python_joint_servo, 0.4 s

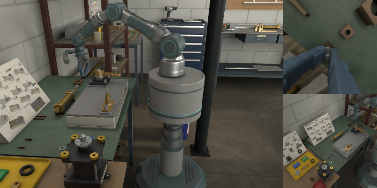R joints 18 59 69 0 52 40, 683 -219 856, -1 0 -100, 85 52 -1, 10. Torso joints 207. Base. Camera 56 1380 1441, 11 -91 -41, -99 -12 0
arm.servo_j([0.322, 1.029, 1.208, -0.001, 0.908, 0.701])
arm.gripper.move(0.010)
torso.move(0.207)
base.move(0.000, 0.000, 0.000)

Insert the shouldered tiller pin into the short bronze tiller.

arm.servo_j([0.320, 0.984, 1.228, 0.002, 0.931, 0.701])
arm.gripper.move(0.000)
